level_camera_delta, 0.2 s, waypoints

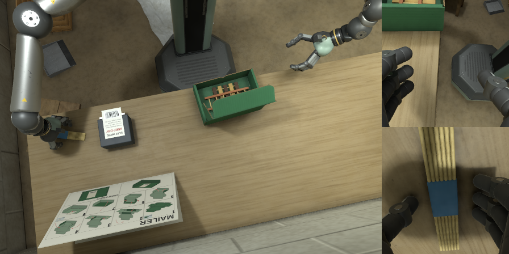R -520 1131 197, 0 100 2, 12 -2 99, 66, tips 0 -42 145, 23 41 146, 0 41 147, -23 41 146. L 406 1033 493, -75 64 -13, -18 0 98, 78, tips 0 49 145, 23 -46 147, 0 -46 146, -23 -47 146. Base. Camera 2009, 0 98 20, 100 0 0

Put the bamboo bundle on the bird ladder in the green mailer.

R501500500500500500495t500504500i500496500m500496500r500496500 L500500500500500500499t500500500i500500500m500500500r500500500 B500500500
